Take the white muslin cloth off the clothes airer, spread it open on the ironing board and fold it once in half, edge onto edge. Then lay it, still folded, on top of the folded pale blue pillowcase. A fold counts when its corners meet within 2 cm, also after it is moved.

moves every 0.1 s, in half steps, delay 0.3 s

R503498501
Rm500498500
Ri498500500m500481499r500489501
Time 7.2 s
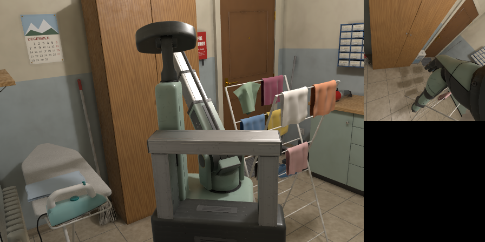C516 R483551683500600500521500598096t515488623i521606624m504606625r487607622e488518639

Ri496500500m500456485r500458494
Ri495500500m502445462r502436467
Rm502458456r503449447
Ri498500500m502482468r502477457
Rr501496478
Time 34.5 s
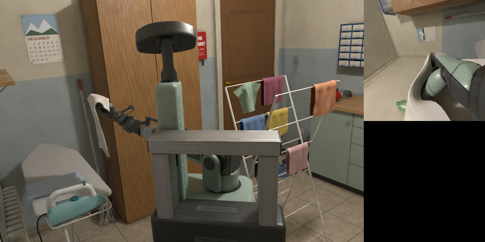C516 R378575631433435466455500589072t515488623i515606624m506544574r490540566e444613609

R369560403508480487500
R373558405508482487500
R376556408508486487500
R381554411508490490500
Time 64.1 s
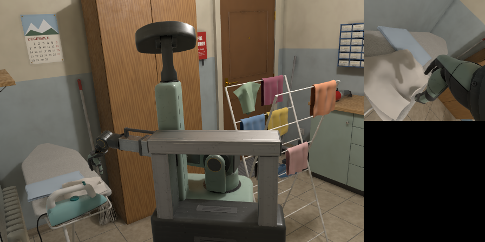C516 R372671617500600506424496565043t515507625i515587625m507543575r490541566e419622589

R509548496494534502500
R508550497496524501500
R505548497
R505544497
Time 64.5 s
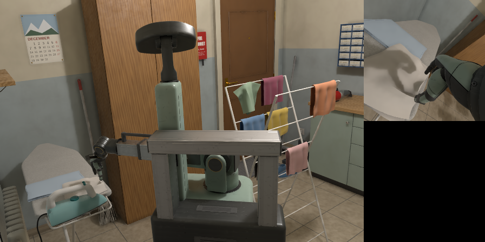C516 R374678615500600502444498583046t515505625i515589625m507543575r490541566e416626585

R504532499
hold
hold
hold
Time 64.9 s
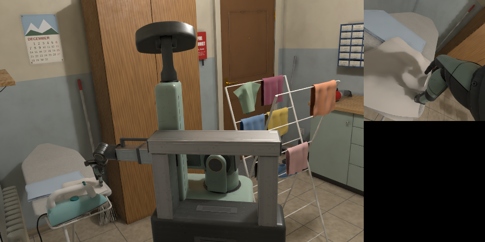C516 R374686615500600500450500587046t515505625i515589625m507543575r490541566e415633584

hold
hold
hold
R503500501501500502500
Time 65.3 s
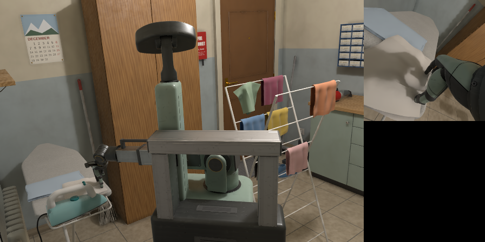C516 R374687615500600500450500587046t515505625i515589625m507543575r490541566e415635584

hold
hold
R501500502
R501500502t500498500i500502500
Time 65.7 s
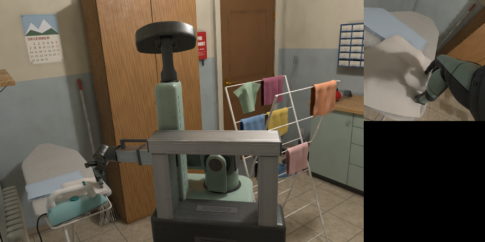C516 R374687615499600500450499587047t515505625i515589625m507543575r490541566e415635584

Rt500497499i500503500
R501500502
Rt500498500
Rt500498500i500501500
